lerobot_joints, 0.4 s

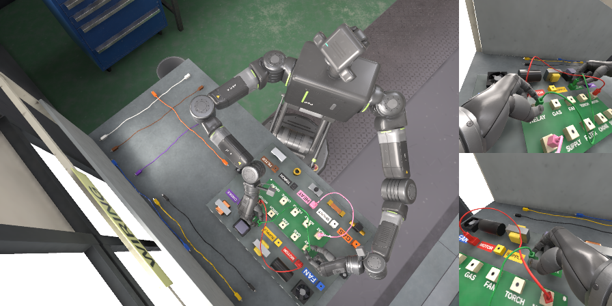R joints 94 38 -94 103 42 -55 116, 617 -62 58, 20 57 -80, 93 -37 -3, 4, tips 16 33 125, 16 59 125, 7 45 62, -10 43 56, -22 42 51. L joints 71 32 -45 54 109 -69 -6, 646 157 62, -33 -72 -62, -90 43 -3, 4, tips 17 -33 124, 16 -59 126, 7 -45 63, -10 -43 56, -22 -41 51. Torso joints 192. Base. Camera 754 -116 1169, -30 -14 -94, -38 92 -1
{"right_j1.pos": 93.8, "right_j2.pos": 38.2, "right_j3.pos": -93.5, "right_j4.pos": 102.9, "right_j5.pos": 41.7, "right_j6.pos": -54.9, "right_j7.pos": 116.4, "right_grip.pos": 4, "right_thumb_x.pos": 15.6, "right_thumb_y.pos": 32.6, "right_thumb_z.pos": 124.6, "right_index_x.pos": 16.0, "right_index_y.pos": 58.7, "right_index_z.pos": 125.5, "right_middle_x.pos": 6.7, "right_middle_y.pos": 45.0, "right_middle_z.pos": 62.4, "right_ring_x.pos": -10.1, "right_ring_y.pos": 42.9, "right_ring_z.pos": 56.3, "right_little_x.pos": -22.1, "right_little_y.pos": 42.1, "right_little_z.pos": 51.1, "left_j1.pos": 70.6, "left_j2.pos": 32.1, "left_j3.pos": -44.6, "left_j4.pos": 54.0, "left_j5.pos": 109.4, "left_j6.pos": -69.1, "left_j7.pos": -5.5, "left_grip.pos": 4, "left_thumb_x.pos": 17.1, "left_thumb_y.pos": -33.0, "left_thumb_z.pos": 124.2, "left_index_x.pos": 16.5, "left_index_y.pos": -59.2, "left_index_z.pos": 125.5, "left_middle_x.pos": 6.5, "left_middle_y.pos": -45.0, "left_middle_z.pos": 62.9, "left_ring_x.pos": -10.0, "left_ring_y.pos": -42.7, "left_ring_z.pos": 56.0, "left_little_x.pos": -21.8, "left_little_y.pos": -41.3, "left_little_z.pos": 51.3, "t1.pos": 192.4, "forward.pos": 0.0, "left.pos": 0.0, "turn_left.pos": 0.0}

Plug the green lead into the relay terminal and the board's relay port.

{"right_j1.pos": 95.4, "right_j2.pos": 36.9, "right_j3.pos": -94.2, "right_j4.pos": 102.2, "right_j5.pos": 43.9, "right_j6.pos": -57.4, "right_j7.pos": 114.2, "right_grip.pos": 11, "right_thumb_x.pos": 15.6, "right_thumb_y.pos": 28.5, "right_thumb_z.pos": 124.6, "right_index_x.pos": 15.0, "right_index_y.pos": 63.0, "right_index_z.pos": 125.5, "right_middle_x.pos": 6.7, "right_middle_y.pos": 45.0, "right_middle_z.pos": 63.2, "right_ring_x.pos": -10.0, "right_ring_y.pos": 41.9, "right_ring_z.pos": 58.8, "right_little_x.pos": -21.9, "right_little_y.pos": 42.2, "right_little_z.pos": 52.6, "left_j1.pos": 71.3, "left_j2.pos": 33.3, "left_j3.pos": -46.1, "left_j4.pos": 57.6, "left_j5.pos": 106.5, "left_j6.pos": -67.9, "left_j7.pos": -3.7, "left_grip.pos": 9, "left_thumb_x.pos": 17.1, "left_thumb_y.pos": -30.5, "left_thumb_z.pos": 124.2, "left_index_x.pos": 15.9, "left_index_y.pos": -62.8, "left_index_z.pos": 125.6, "left_middle_x.pos": 6.5, "left_middle_y.pos": -44.0, "left_middle_z.pos": 64.3, "left_ring_x.pos": -10.0, "left_ring_y.pos": -42.8, "left_ring_z.pos": 57.3, "left_little_x.pos": -21.3, "left_little_y.pos": -41.0, "left_little_z.pos": 51.7, "t1.pos": 192.6, "forward.pos": 0.0, "left.pos": 0.0, "turn_left.pos": 0.0}
